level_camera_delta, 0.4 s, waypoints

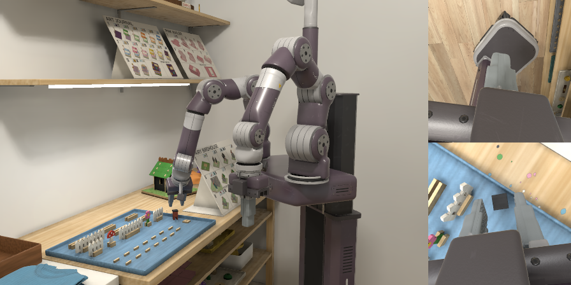R -152 470 1655, -18 82 55, 95 0 31, 36. L 86 357 1076, 0 100 0, -75 0 66, 0. Base. Camera 550, 0 14 99, 100 1 0

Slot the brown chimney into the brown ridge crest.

R493533515501501499500 L500500500500500500500 B500500500
